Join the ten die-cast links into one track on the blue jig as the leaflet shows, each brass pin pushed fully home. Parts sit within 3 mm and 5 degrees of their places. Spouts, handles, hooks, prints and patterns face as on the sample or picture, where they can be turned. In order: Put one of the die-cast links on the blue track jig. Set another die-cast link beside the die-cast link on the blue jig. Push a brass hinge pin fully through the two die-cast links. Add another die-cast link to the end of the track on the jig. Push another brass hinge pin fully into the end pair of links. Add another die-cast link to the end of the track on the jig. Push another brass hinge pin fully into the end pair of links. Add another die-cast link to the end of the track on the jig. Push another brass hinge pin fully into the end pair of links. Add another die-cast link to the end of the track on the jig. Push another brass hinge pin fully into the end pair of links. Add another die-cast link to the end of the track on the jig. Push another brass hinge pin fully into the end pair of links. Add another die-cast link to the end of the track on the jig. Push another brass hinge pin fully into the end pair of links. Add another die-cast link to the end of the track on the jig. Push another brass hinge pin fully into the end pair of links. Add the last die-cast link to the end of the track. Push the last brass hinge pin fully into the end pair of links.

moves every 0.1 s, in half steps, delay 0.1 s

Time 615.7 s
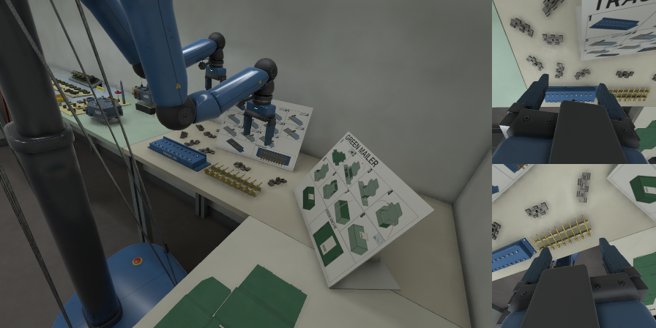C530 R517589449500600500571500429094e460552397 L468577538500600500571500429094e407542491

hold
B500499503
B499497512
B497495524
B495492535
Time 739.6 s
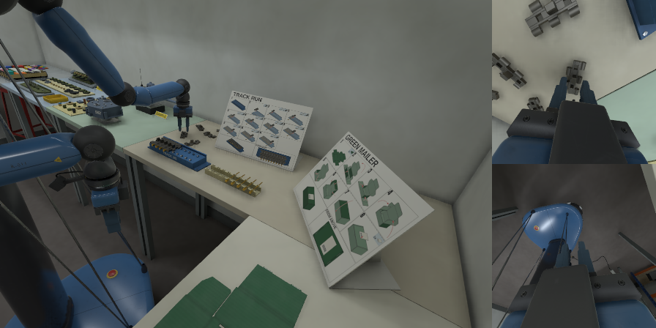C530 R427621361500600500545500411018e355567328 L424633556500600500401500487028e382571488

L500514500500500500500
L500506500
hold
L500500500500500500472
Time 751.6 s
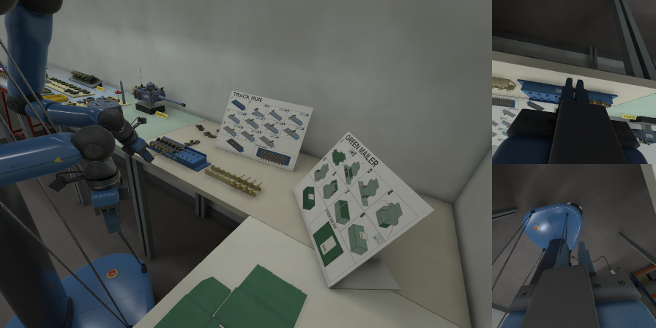C530 R427621361500600500545500411018e355567328 L411630466529585544417500555008e315575453

L501516503502496501500
L503512503
L504506506
L507502509
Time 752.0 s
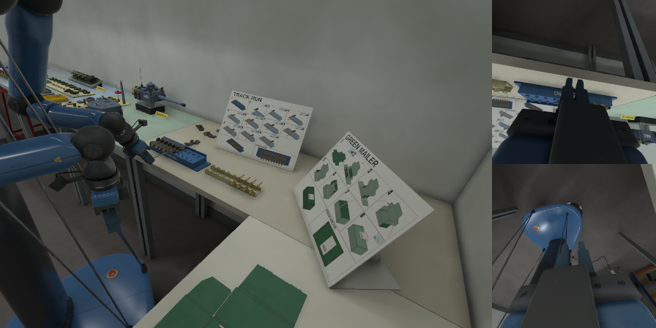C530 R427621361500600500545500411018e355567328 L411633467528585545416500554008e316576453

L508498512
L513498518
L516498525
L523500534
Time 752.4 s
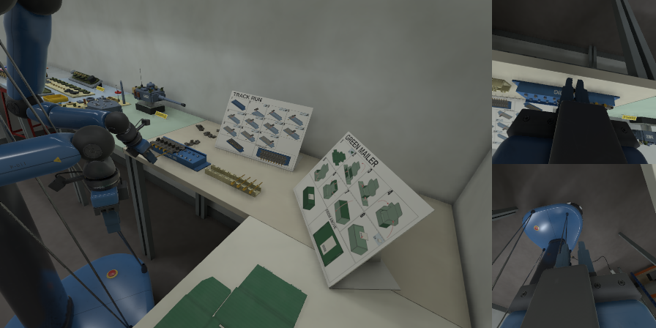C530 R427621361500600500545500411018e355567328 L413633470528585545416500554008e317577450

L529500543
L530500545503498499500
L530500545
L529498543
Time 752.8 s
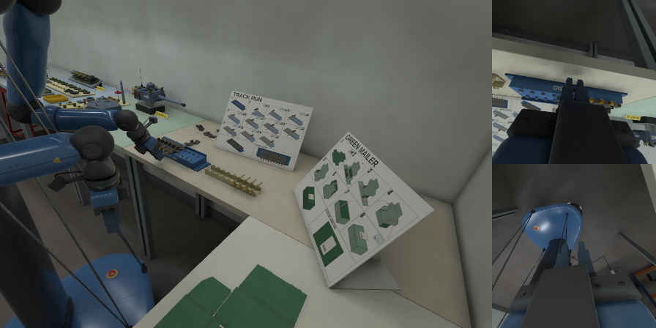C530 R427621361500600500545500411018e355567328 L418633477528585545416500554008e322579444

L524498539
L519500530
L514500525
L511500517
